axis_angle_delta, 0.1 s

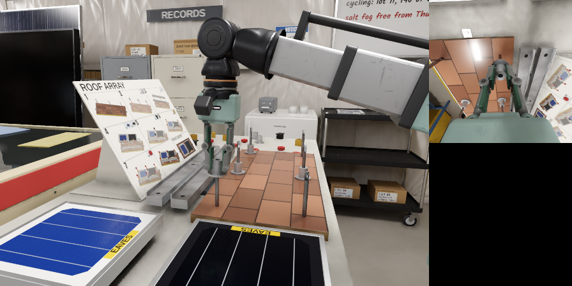R 137 603 991, 0 3 -100, 0 100 3, 21. Base. Camera -409 461 1157, 94 26 -22, 26 -96 0

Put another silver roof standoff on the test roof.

position: 0.0 0.0 -0.1; rotation: -1.00 -0.01 0.00 0.6; gripper: 1.2
